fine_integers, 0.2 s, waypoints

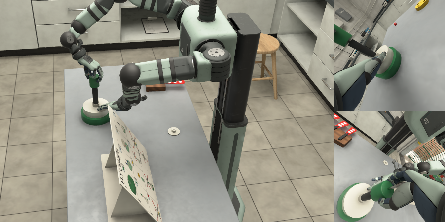R 485 -166 217, -1 -2 -100, -85 53 0, 36, tips 10 15 104, 21 65 105, 4 63 105, -8 36 47. L 401 -87 46, 5 -5 -100, -67 73 -7, 25, tips 47 -87 62, 23 -120 82, 4 -130 84, -15 -122 82. Base. Camera 547 1464 1292, -19 -77 -61, -98 21 4
48455,-16591,21670,15087,-27335,230,3648,981,1480,10377,2059,6450,10510,432,6325,10497,-836,3584,4711,40087,-8694,4607,-11299,29006,-944,2527,4695,-8726,6231,2267,-12010,8193,389,-13015,8400,-1465,-12176,8177,0,0,0

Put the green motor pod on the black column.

48430,-17071,21686,1859,-31063,36,2249,1361,2587,10227,1921,5755,10447,545,5822,10392,-834,3587,4703,39872,-8349,3658,-11305,29295,12,1045,4696,-8724,6233,2219,-11799,8432,396,-11190,10025,-1438,-12150,8249,56,-35,-10
